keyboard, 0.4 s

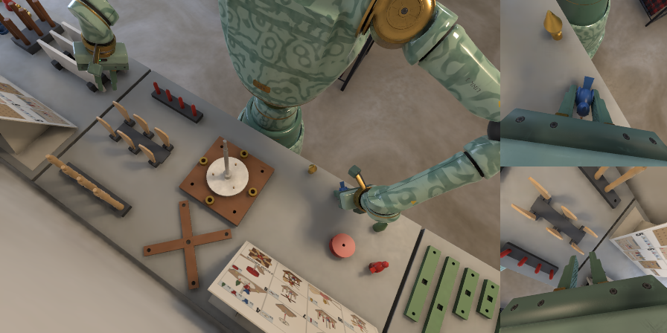R -360 603 494, -26 96 -11, -90 -28 -33, 22. L 335 816 268, -11 90 43, 97 0 25, 27. Base. Camera 832, 4 92 40, 100 -5 0

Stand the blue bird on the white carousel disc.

L> a24 r31 q7 x10
